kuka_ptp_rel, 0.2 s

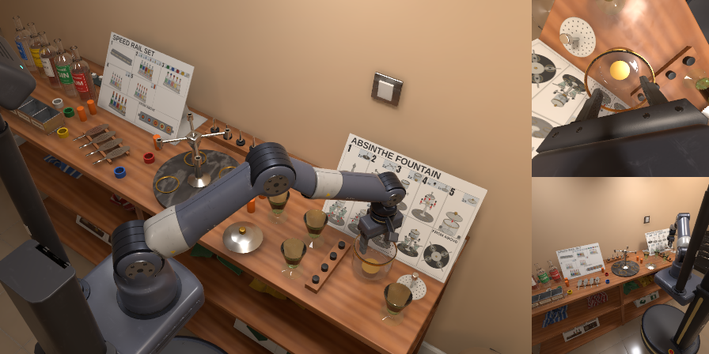R joints 40 65 45 0 69 -100, 539 -400 126, 0 0 -100, -86 50 0, 70. Torso joints 539. Base. Camera -369 -670 1290, 58 41 -71, 58 -82 0

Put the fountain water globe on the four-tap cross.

PTP_REL {A1 -0.03, A2 1.19, A3 0.24, A4 0.00, A5 -1.43, A6 0.03}
